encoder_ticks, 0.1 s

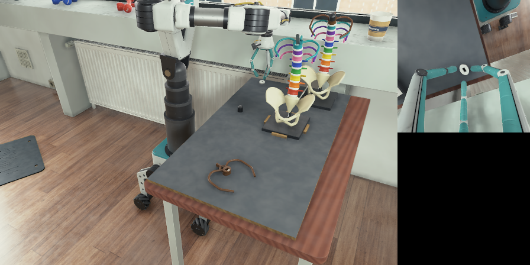R joints 93 -15 -102 80 -90 78 147, 345 275 794, 0 0 -100, -62 78 0, 41, tips 0 -27 199, 24 13 199, -24 14 200. Torso joints 288. Base. Camera 824 -1169 1451, -43 71 -55, 87 50 -4
3107,1872,888,2954,1027,2940,3720,41,0,-27,199,24,13,199,-24,14,200,288,0,0,2048

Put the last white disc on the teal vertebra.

3095,1869,877,2945,1019,2931,3716,42,0,-27,199,25,14,199,-24,14,200,288,0,0,2048
